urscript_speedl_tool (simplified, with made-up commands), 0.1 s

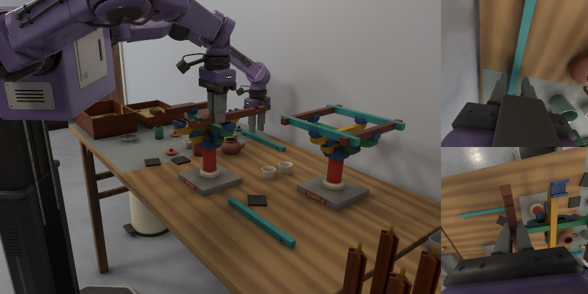R -9 270 907, 0 100 0, -58 0 82, 15. L 139 456 1371, 0 100 0, -81 0 -58, 33. Base. Camera 1304, 0 36 93, 100 0 0

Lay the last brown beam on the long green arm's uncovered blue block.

right: speedl(in_tool([0.000, 0.000, 0.000, 0.00, 0.00, 0.00]), a=5)
right: rq_move(232)
left: speedl(in_tool([0.000, 0.000, 0.000, 0.00, 0.00, 0.00]), a=5)
left: rq_move(166)
set_base([0.000, 0.000, 0.00])
